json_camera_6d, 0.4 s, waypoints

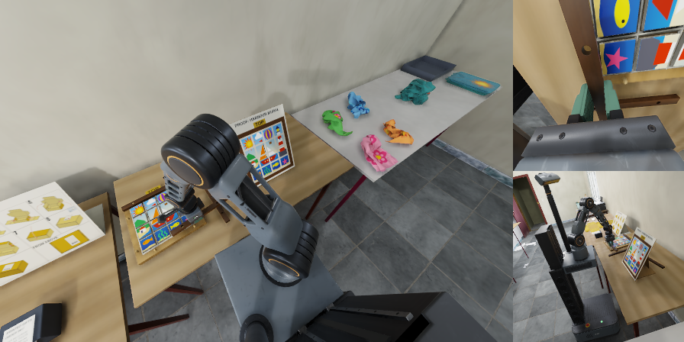R -251 189 714, 0 59 80, -63 -62 46, 20. Base. Camera 753, 0 -60 -80
{"arm": {"position": [-0.251, 0.189, 0.714], "rotation": [-0.776, 0.509, -0.374, -0.631, -0.622, 0.463], "gripper": 0.020}, "base": [0.000, 0.000, 0.000]}

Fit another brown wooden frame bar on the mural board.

{"arm": {"position": [-0.346, 0.247, 0.678], "rotation": [-0.810, 0.470, -0.351, -0.586, -0.648, 0.486], "gripper": 0.011}, "base": [0.000, 0.000, 0.000]}
